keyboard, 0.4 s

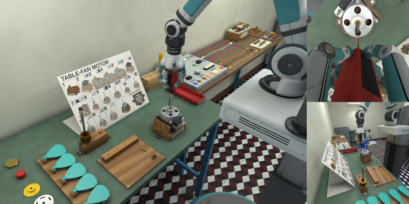R 103 536 927, 1 100 0, -59 0 81, 41, tips 0 -27 147, 25 -8 146, 16 22 146, -18 26 146, -27 -8 146. Base. Camera 761, 2 57 82, 100 -4 0

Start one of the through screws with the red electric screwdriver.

> a1 r15 x15
